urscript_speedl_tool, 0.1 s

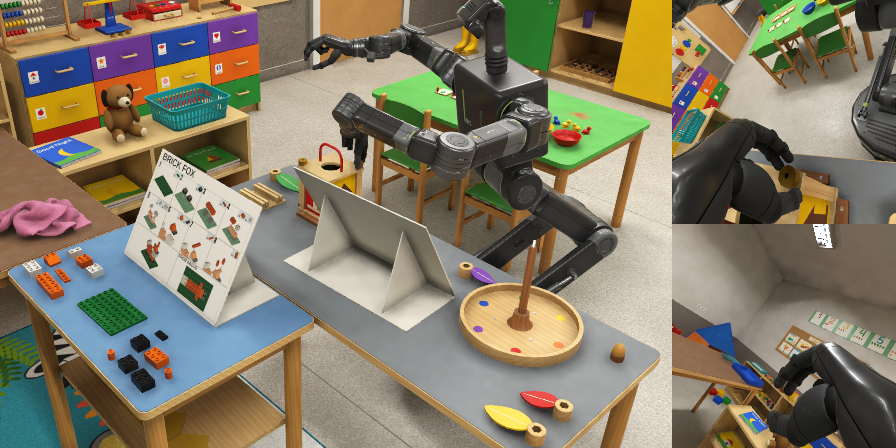R -66 742 2296, -77 64 -1, -64 -77 0, 26, tips 15 26 124, 24 67 126, 6 67 126, -10 41 66, -21 40 60. L 79 905 1900, 0 100 0, -18 0 -98, 29, tips 15 -24 125, 23 -70 126, 6 -68 125, -10 -42 57, -22 -41 52. Base. Camera 1812, 1 51 86, 100 -2 0

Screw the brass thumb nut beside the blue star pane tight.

speedl(in_tool([0.000, 0.000, 0.000, 0.00, 0.00, 0.00]), a=5) # right
rq_move(185) # right
set_thumb([0.000, 0.000, 0.000]) # right
set_index([0.000, 0.000, 0.000]) # right
set_middle([0.000, 0.000, 0.000]) # right
set_ring([0.000, 0.000, 0.000]) # right
set_little([0.000, 0.000, 0.000]) # right
speedl(in_tool([0.004, -0.002, 0.000, 0.00, 0.00, -1.31]), a=5) # left
rq_move(178) # left
set_thumb([0.000, 0.000, 0.000]) # left
set_index([0.000, 0.011, 0.000]) # left
set_middle([0.000, 0.000, 0.000]) # left
set_ring([0.001, 0.005, 0.020]) # left
set_little([-0.002, 0.000, 0.014]) # left
set_base([0.000, 0.000, 0.00])
